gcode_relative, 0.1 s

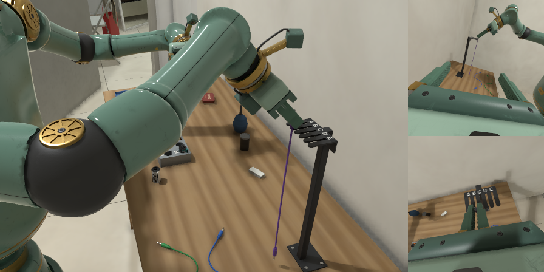R 639 -18 374, 65 20 -74, 30 -95 0, 8. L 482 343 333, 40 -91 -7, -91 -41 4, 110. Base. Camera 479 -590 693, 0 85 -53, 100 0 0

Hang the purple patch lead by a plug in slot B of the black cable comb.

T1 G91 G1 X5.7 Y2.1 Z0.2 A0.0 B0.0 C0.0 S0.0
